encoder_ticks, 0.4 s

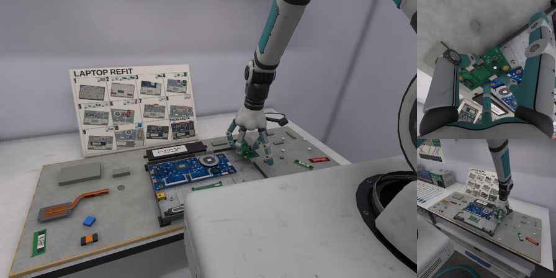R joints 10 49 100 3 31 -106, 590 -87 70, 1 2 -100, -6 100 2, 58, tips 0 -37 147, 100 -32 140, 21 30 147, -21 31 147, -100 -33 139. Torso joints 778. Base. Camera -2 248 501, 81 -27 -52, -29 -96 5
2162,2603,3188,2081,2395,840,58,0,-37,147,100,-32,140,21,30,147,-21,31,147,-100,-33,139,778,0,0,2048

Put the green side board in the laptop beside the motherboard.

2146,2600,3231,2096,2359,845,43,0,-30,145,99,-32,140,19,25,145,-19,26,145,-100,-33,140,778,0,0,2048
